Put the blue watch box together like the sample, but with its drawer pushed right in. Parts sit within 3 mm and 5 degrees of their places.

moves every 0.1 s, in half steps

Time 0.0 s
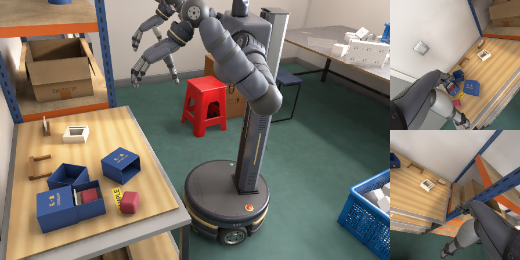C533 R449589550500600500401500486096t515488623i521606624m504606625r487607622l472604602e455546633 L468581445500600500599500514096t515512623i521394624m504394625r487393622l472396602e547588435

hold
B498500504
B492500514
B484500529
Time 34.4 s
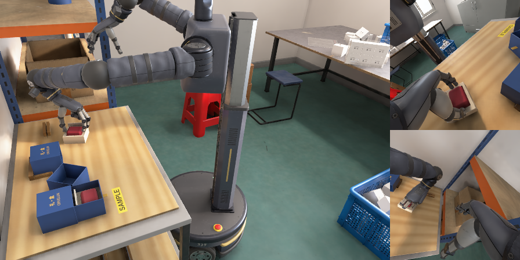C533 R406589536500600500400500501096t515488623i521606624m504606625r487607622l472604602e425545616 L380651486503598482401501488057t515491625i524419625m506419626r490457556l478458550e419584462

Lt500511500i500487500m500487500r500501502l500501501
Lt500517500i500484501m500481500r500502506l500502505
L500500500502500501500t500512499i500488500r500502504l500502504
L498504504514500502500i500493499r500501506l501501506
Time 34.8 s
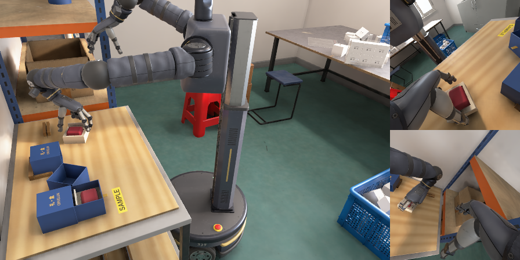C533 R406589536500600500400500501096t515488623i521606624m504606625r487607622l472604602e425545616 L380651486503598482401501488090t515507624i524402626m506401626r490459560l478460554e419584461

L499512508524500504500t500501500r500501505
L499520506524500504500l501500504
L498522504519500502500r500500502l500500502e505506489
L498514504511500500500r500500501e502504496
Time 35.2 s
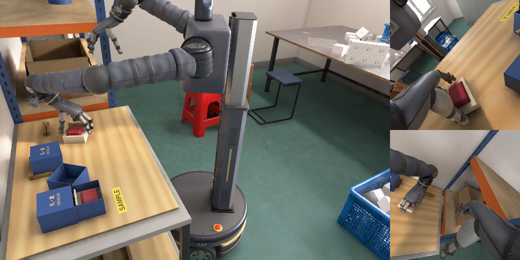C533 R406589535500600500400500501096t515488623i521606624m504606625r487607622l472604602e425545616 L380655488500600499401500488094t515508624i524399625m506399626r490460565l479461559e421586458

hold
hold
hold
Lt500495500i500505500m500504500
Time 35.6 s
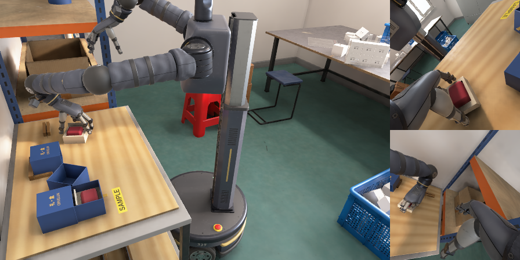C533 R406588536500600500400500501096t515488623i521606624m504606625r487607622l472604602e425546616 L380655489500600500401500488094t515508624i524399625m506399626r490460566l478461559e421587457

hold
Lt500496500i500504500m500504500
Lt500496500i500504500m500504500
Lt500496500i500504500m500505500
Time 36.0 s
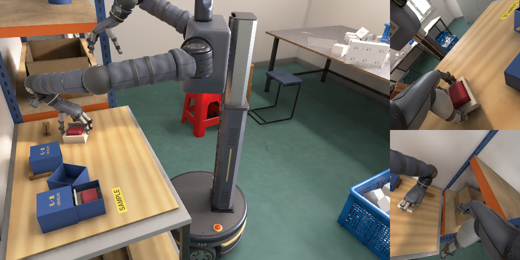C533 R406589536500600500400500501096t515488623i521606624m504606625r487607622l472604602e425546616 L380656489500600500401500488082t515502625i524405626m506404626r490460566l478461559e421587457

Lt500496500i500504500m500505500
Lt500499500i500501500m500505500
Lm500500499
Lt500493501i500502501m500502500r500500499l501500499
Lt500487501i500505501m500504500r500500497l501500497
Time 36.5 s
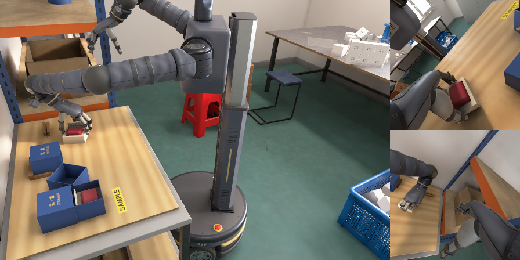C533 R406589536500600500400500501096t515488623i521606624m504606625r487607622l472604602e425546616 L380656489500600500401500488077t515499625i524407626m506407625r490460565l479461559e421587457

L500496500t500486501i499507500m500506500
L500480500r500500497l501500497
L500460500r500500497
L501436498500498500500m500506500l500500498
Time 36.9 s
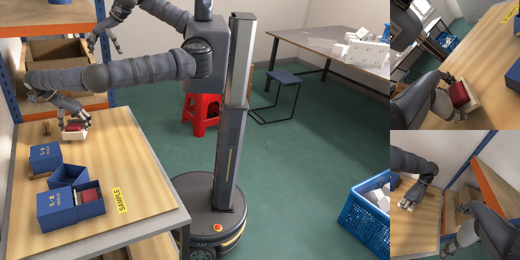C533 R406589536500600500400500501096t515488623i521606624m504606625r487607622l472604602e425546616 L380650489500600500401500488075t515499625i523408625m506408625r490460561l479461555e421585456

L504424491499490502500r500500497l500500498e510458474
L509438469499466502500e525466445
L515460447501440503500r500499497l500499498e542482422
L518478436501428503500e556490409
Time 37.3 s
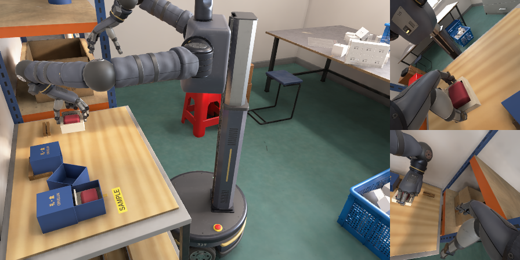C533 R406589536500600500400500501096t515488623i521606624m504606625r487607622l472604602e425545616 L381638483499600499407498464075t515499625i523408625m506408625r490460559l479460553e427578445

L519484434501426503500e562492412
L518488436501426503500i500506501r499499499l500499499e569498415
L517488438500426504500e576498420
L519490438498426504500e581494427
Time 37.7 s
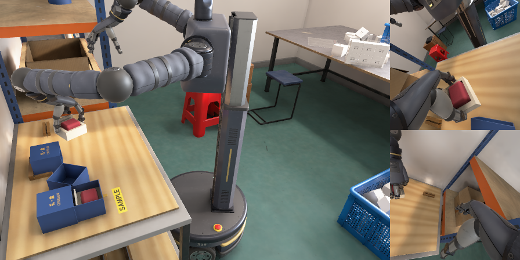C533 R406589536500600500400500501096t515488623i521606624m504606625r487607622l472604602e425545616 L386635467496600498446496416075t515499625i524408626m506408625r490458557l478459552e442577427

L520492437499426502500t501488500r500499499l500499499e587496434
L518492436501426503500e588496441
L518492436498426504500
L517492438497426503500
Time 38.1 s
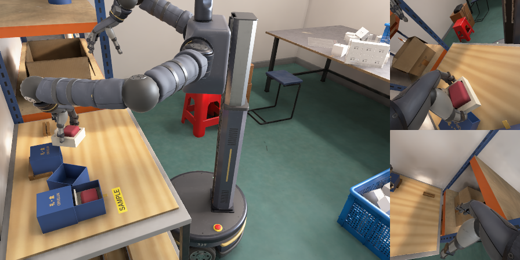C533 R406588535500600500400500501096t515488623i521606624m504606625r487607622l472604602e425546616 L390634452496600494500494400075t515498625i524408626m506408625r490458556l478458551e461576414

L517494438497426501500
L515496437497426501500
L515498437497426501500
L517498438497426501500
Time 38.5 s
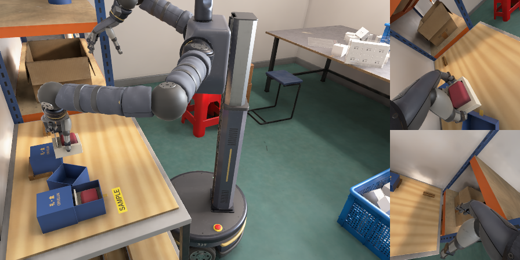C533 R406589535500600500400500501096t515488623i521606624m504606625r487607622l472604602e425546616 L393633440499600492547493412075t515498625i524408626m506408625r490458556l478458551e479578407

L517498438497426501500
L517498438496426500500
L515500439496426500500
L514500440497430501500
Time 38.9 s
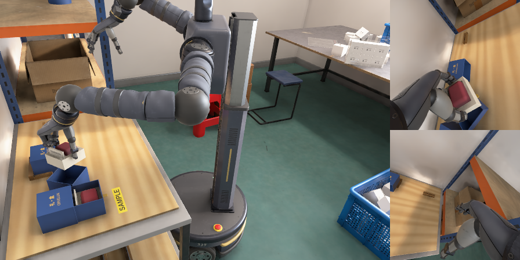C533 R406589536500600500400500501096t515488623i521606624m504606625r487607622l472604602e425546616 L397633426504599490587491451075t515498625i524408626m506408625r490458556l478458551e493580405

L512502448497438501500
L509512469497460501500
L506522487498482499500
L502518496
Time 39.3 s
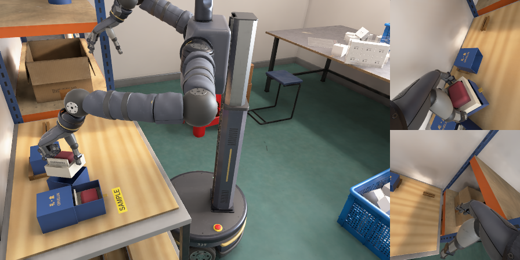C533 R406589536500600500400500501096t515488623i521606624m504606625r487607622l472604602e425546616 L399636419507599490598492481075t515498625i524408626m506408625r490458556l478458551e498580405

hold
L500500500
L500500500
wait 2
L500504500497498501500
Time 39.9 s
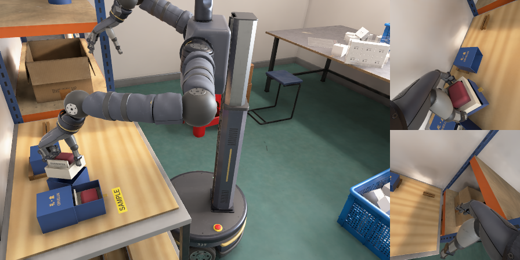C533 R406589536500600500400500501096t515488623i521606624m504606625r487607622l472604602e425546616 L399637418507599490598491481075t515498625i524408626m506408625r490458556l478458551e497580405

L500508500497498503500
L500510500
L499510502
L498508504
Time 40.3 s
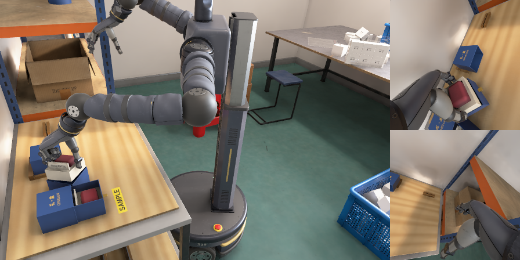C533 R406589535500600500400500501096t515488623i521606624m504606625r487607622l472604602e425546616 L399639418506599488598492482075t515498625i524408626m506408625r490458556l478458551e497580405

L498504505503500503500
L498504504506500505500
L503508499510500507500
L505514494512500508500
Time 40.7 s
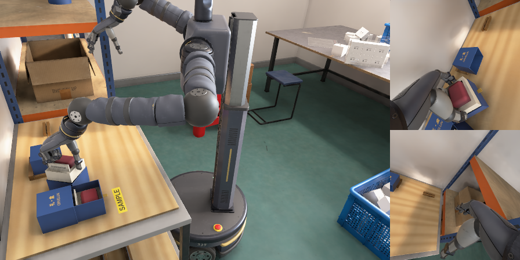C533 R406589536500600500400500501096t515488623i521606624m504606625r487607622l472604602e425546616 L398640419503600493598496482075t515498625i524408626m506408625r490458556l478458551e499581405

L506518492512500508500
L502518495506500505500
L501518498
L500514500
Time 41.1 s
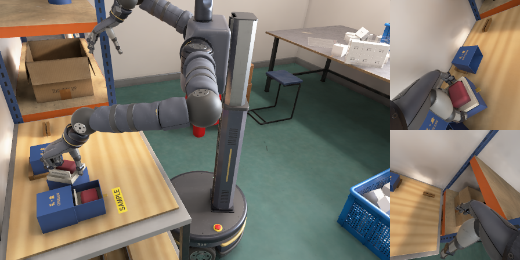C533 R406589535500600500400500501096t515488623i521606624m504606625r487607622l472604602e425546616 L399645418499600498598501482075t515498625i524408626m506408625r490458556l478458551e500581405

hold
L502502501
hold
hold
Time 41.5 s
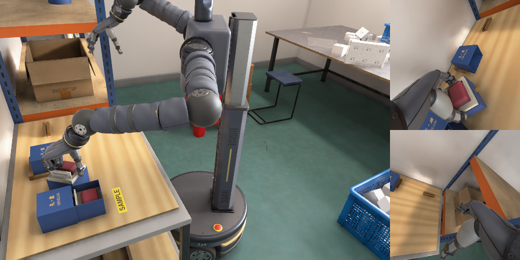C533 R406589536500600500400500501096t515488623i521606624m504606625r487607622l472604602e425546616 L399645418499600498598501482075t515498625i524408626m506408625r490458556l478458551e500581405

hold
L499498502t500494500i500503500m500503500
Lt500499500i500500501m500501500
Lt500501500i500498500m500498500
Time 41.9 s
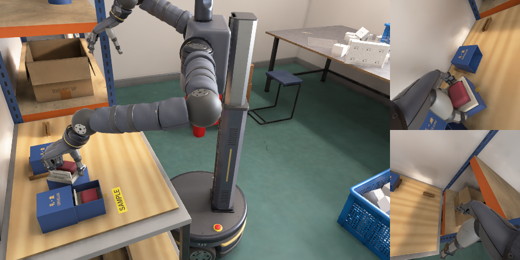C533 R406589536500600500400500501096t515488623i521606624m504606625r487607622l472604602e425546616 L399645418499600498598501482077t515500624i524407626m506407626r490458556l478458551e500581405

Lt500502500i500497500m500497500
L503508508503500499500t500504500i500496500m500496500
L504518515503500497500t500508500i500492500m500492500r500501502l500501501
L503524512t500508500m500492500r500503503l501502505
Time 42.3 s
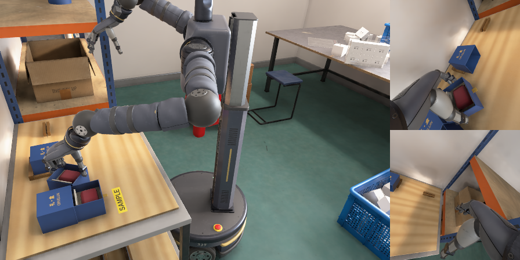C533 R406589536500600500400500501096t515488623i521606624m504606625r487607622l472604602e425546616 L400648420500600500598500482092t515507624i524399626m506400626r490459557l478459552e500581405

L501524507i500496499r500501506l500501503
L501516503r500501504l501501505
Li500499500r500500503l501501504
Lr500500502
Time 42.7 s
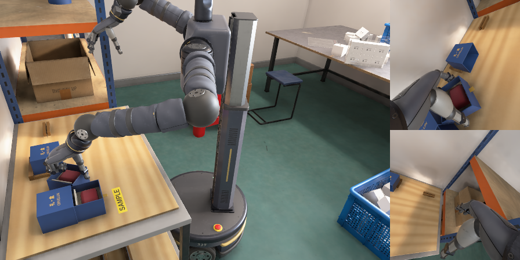C533 R406589535500600500400500501096t515488623i521606624m504606625r487607622l472604602e425546616 L400651420500600500598500482096t515509624i524397625m506397626r490460562l479460557e499581405

Lr500500502l500500502
Lt500494501i500504501m500504500r500500503l500500502
Lt500493501
Li500504500m500504500
Lt500496500i500503500m500504500
Lt500502500i500503500m500504500
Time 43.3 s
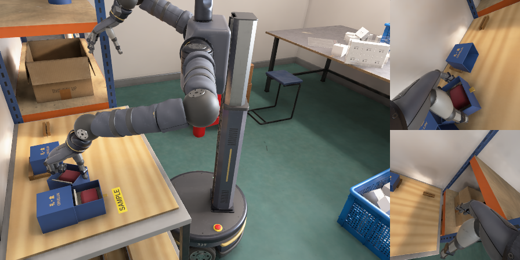C533 R406589536500600500400500501096t515488623i521606624m504606625r487607622l472604602e425546616 L400651420500600500598500482085t515502625i524402626m506403626r490460566l479461560e499581405

Li500504500m500504500
Li500498500m500505500
hold
Lt500498501i499500500m500501500
Lt500490502i499506501m500503500r500499498l500500498
Lt500484502i499509501m500506500r500500497
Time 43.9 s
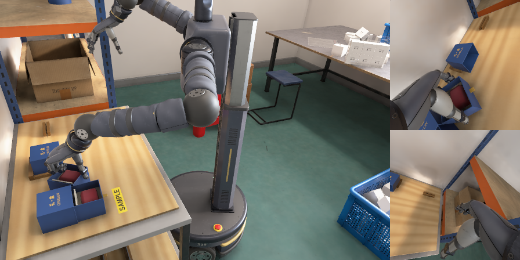C533 R406589536500600500400500501096t515488623i521606624m504606625r487607622l472604602e425546616 L400650420500600499598500482084t515504625i523404626m506405626r490460565l479461559e499581405

Lt500483502i500507501m500508500r500500497l501500497
L500498500t500487501i500507500r500500497
L500482500m500509499r500500497l501499498
L501466507502504501500r500500497l500500498
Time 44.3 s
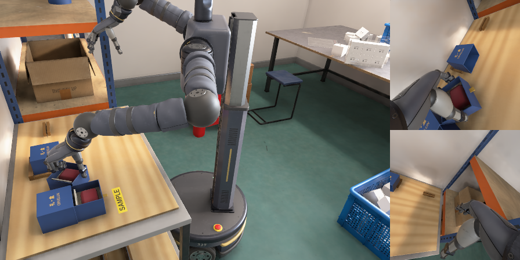C533 R406589535500600500400500501096t515488623i521606624m504606625r487607622l472604602e425546616 L399648421500600500598500481080t515501625i523406626m506406625r490460561l479460556e499581405

L507458534503522499500r500500497l500500498
L513462563503542497500
L518474587505560498500m500507500r500499497l500499498
L520488601506570496500
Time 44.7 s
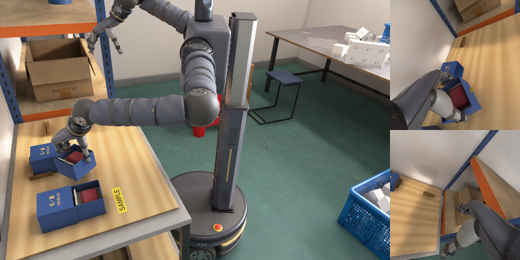C533 R406589536500600500400500501096t515488623i521606624m504606625r487607622l472604602e425546616 L403641435502600502586500449080t515502625i523406626m507406625r490459558l479460553e499580405

L522502607506572496500
L520512606504572495500r499499499l500499498
Re499500502 L505520590504566495500e422492509
L486524566504554495500
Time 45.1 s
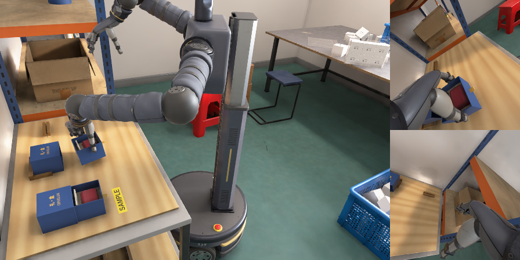C533 R406588536500600500400500501096t515488623i521606624m504606625r487607622l472604602e425546616 L406644455506600504554500416080t515501625i523406626m507406625r490458557l478458552e486580406

L463522525502530496500r500498499
L453522492501510498500
L458514481
L470510484
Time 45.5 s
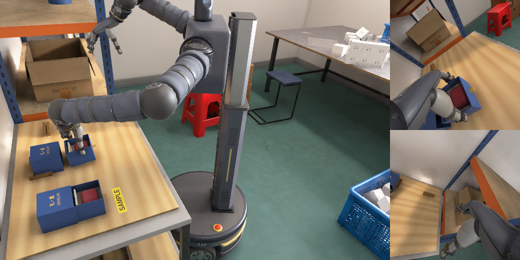C533 R406589535500600500400500501096t515488623i521606624m504606625r487607622l472604602e425546616 L396648456508600504542500409080t515501625i523406626m507406625r490457556l478458551e473579409

L482506492
hold
L498498499
L500498500
hold
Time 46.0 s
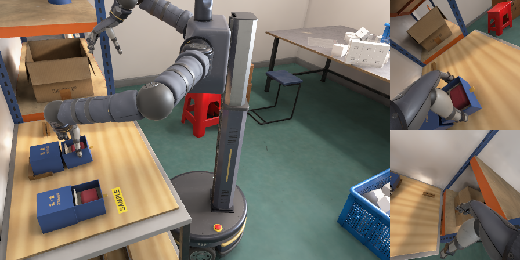C533 R406589535500600500400500501096t515488623i521606624m504606625r487607622l472604602e425546616 L394649455508600504542500409080t515501625i523406626m507406625r490457556l478458551e471579410

hold
L496500498498500504500
L495500498498498505500
L493500497
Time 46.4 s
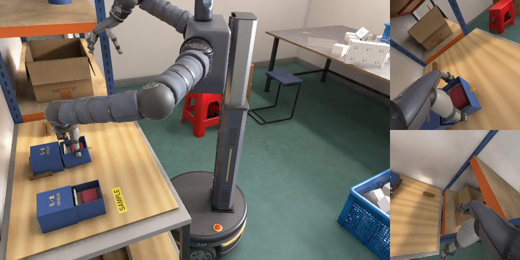C533 R406589536500600500400500501096t515488623i521606624m504606625r487607622l472604602e425546616 L394649454506600503543500410080t515501625i523406626m507406625r490457556l478458551e471579410

L491498496
L493496497
L496496498499500502500
L498500499497500507500
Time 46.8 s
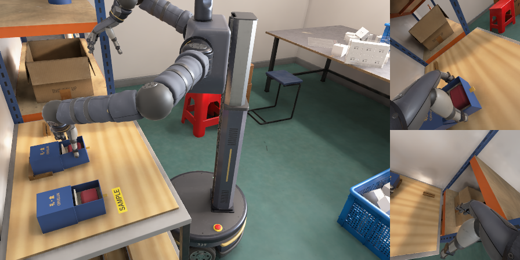C533 R406589536500600500400500501096t515488623i521606624m504606625r487607622l472604602e425546616 L392649454504600502543500410080t515501625i523406626m507406625r490457556l478458551e470579410

L496502498496500509500
L493504497496500509500
L487506494496500509500
L480506491
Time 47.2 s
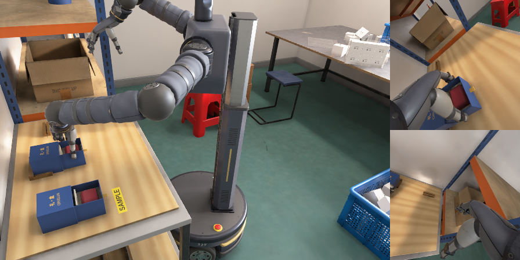C533 R406589536500600500400500501096t515488623i521606624m504606625r487607622l472604602e425546616 L390650453498600499543500410080t515501625i523406626m507406625r490457556l478458551e471580410

L475502491
L483498494
L493498497
hold
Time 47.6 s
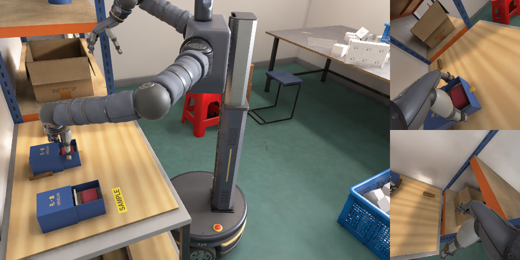C533 R406589536500600500400500501096t515488623i521606624m504606625r487607622l472604602e425546616 L386650451498600499543500410080t515501625i523406626m507406625r490457556l478458551e468580411

L500498500
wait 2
Lt500494501i500503501m500504500
L498500499t501500500i500501500m500501500
Lt500502500i500499500m500499500
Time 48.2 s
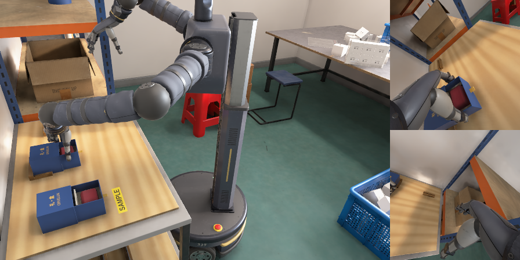C533 R406589536500600500400500501096t515488623i521606624m504606625r487607622l472604602e425546616 L386650451498600499543500410082t516503625i524406626m507406625r490457556l478458551e468580411

L502500501t500502500i500497500m500497500
L513500506498500505500t500503500i500496500m500496500
L526500511495500511500t500505499i500495500m500492500r500501502l500501501
L546502521492502518500t500505499i500494500r500504504l500501503
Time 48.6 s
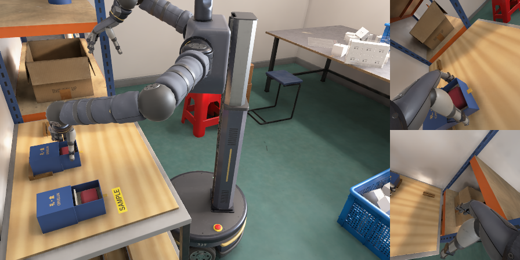C533 R406589536500600500400500501096t515488623i521606624m504606625r487607622l472604602e425546616 L389650452494600497543500410091t515507625i524401626m507401626r490457556l478459551e472580409

L562504523490502522500r500501505
L568504509490500522500t500501500r500501503l501501505
L565502488492500518500r500499504
L551502459495500511500l500500503
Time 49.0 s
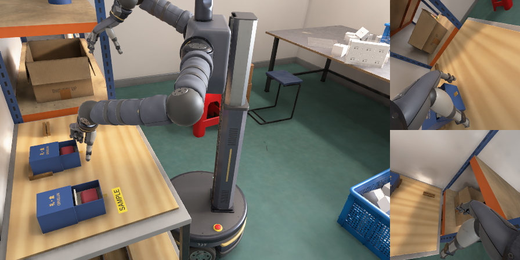C533 R406588536500600500400500501096t515488623i521606624m504606625r487607622l472604602e425546616 L403651453477597489542500409096t515510624i524398626m507397625r490459562l478460557e489581406

L532502440r500499503l500500502
L501502448r500500502
L477500468
L463500479r500501501l501500501
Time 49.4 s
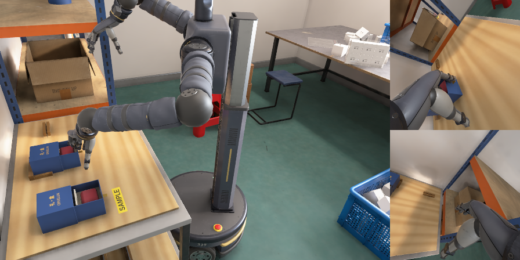C533 R406589535500600500400500501096t515488623i521606624m504606625r487607622l472604602e425546616 L402651443476597489542500409096t515510624i524398626m507397625r490459565l478460558e495581405

L458500481r500501501
L457498483l500501501
L459498484
L467500485m499499500
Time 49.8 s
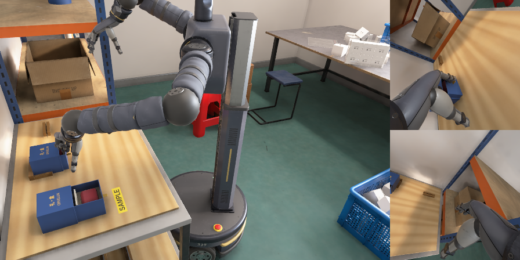C533 R406589535500600500400500501096t515488623i521606624m504606625r487607622l472604602e425546616 L393651439477597489542500409096t515510624i524398626m507396625r490460566l478461560e487581406

L474500489
L482500492
L487500494
L493500497
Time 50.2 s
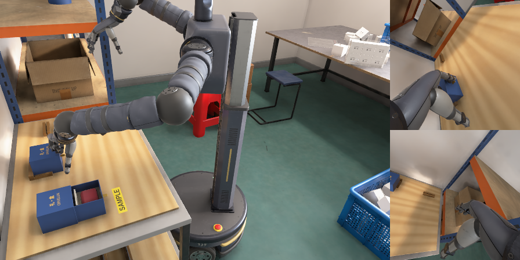C533 R406589536500600500400500501096t515488623i521606624m504606625r487607622l472604602e425546616 L390651437477597489542500409096t515510624i524398626m506396626r490460566l478461560e483581407

hold
hold
L518496508
L538492517m500501500
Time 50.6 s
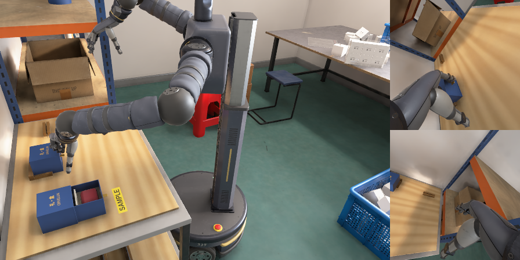C533 R406589536500600500400500501096t515488623i521606624m504606625r487607622l472604602e425546616 L392651438477597489542500409096t515510624i524398626m506396625r490460566l478461560e484581406

L558474526
L571454532
L569430531e574506496
Re500504500 L560414527e565512501
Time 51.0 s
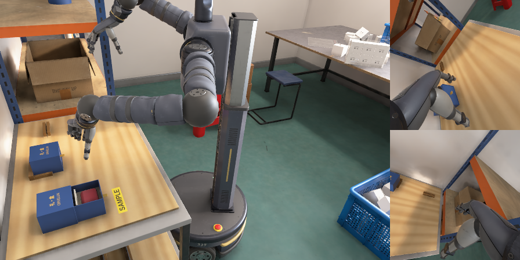C533 R406589536500600500400500501096t515488623i521606624m504606625r487607622l472604602e425546616 L406639445476596489542500409096t515510624i524398626m506396625r490460566l478461560e498581405

L555410525e557514504
L548414524
L540436518
L527458512
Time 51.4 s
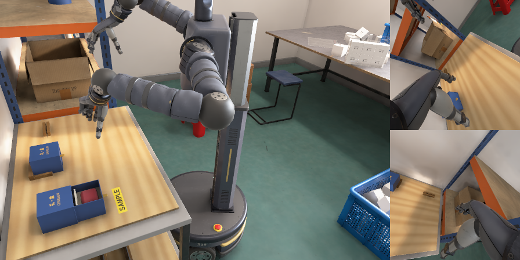C533 R406589536500600500400500501096t515488623i521606624m504606625r487607622l472604602e425546616 L416623449476596489542500409096t515510624i524398626m506396625r490460566l478461560e509583406

L511478505
hold
hold
L499500502
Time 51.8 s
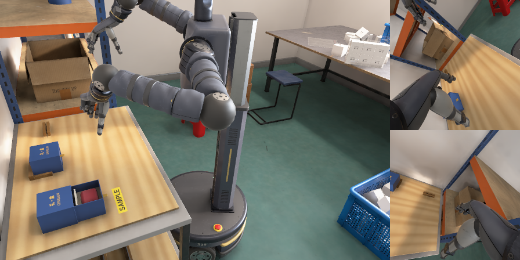C533 R406589535500600500400500501096t515488623i521606624m504606625r487607622l472604602e425546616 L417621449477597489542500409096t515510624i524398626m506396625r490460566l478461560e509583406

hold
hold
hold
hold
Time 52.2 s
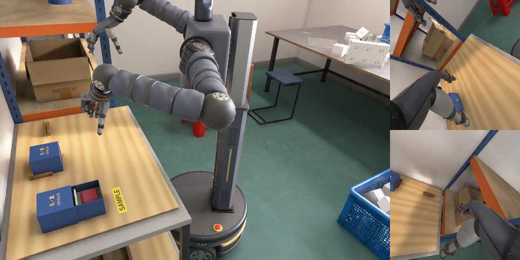C533 R406589536500600500400500501096t515488623i521606624m504606625r487607622l472604602e425546616 L417621450477597489542500409096t515510624i524398626m506396625r490460566l478461560e509583406

hold
hold
hold
hold
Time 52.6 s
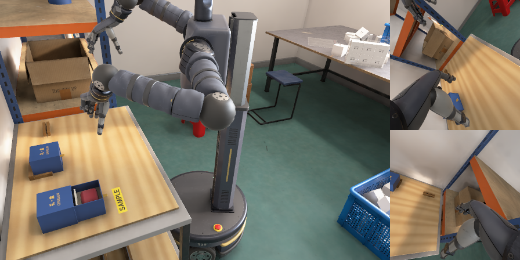C533 R406589536500600500400500501096t515488623i521606624m504606625r487607622l472604602e425546616 L417621450477597489542500409096t515510624i524398626m506396625r490460566l478461560e509583406

done
